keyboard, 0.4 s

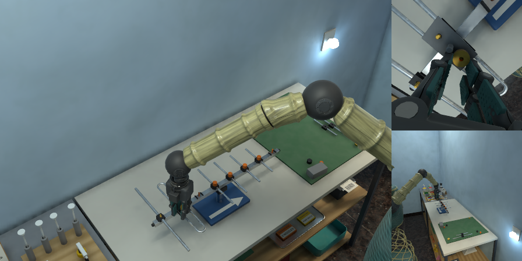R -58 1280 1015, 0 100 0, 89 0 -45, 24. Base. Camera 2231, 0 67 75, 100 0 0

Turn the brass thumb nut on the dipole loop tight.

> d5 f1 s1 q13 z15
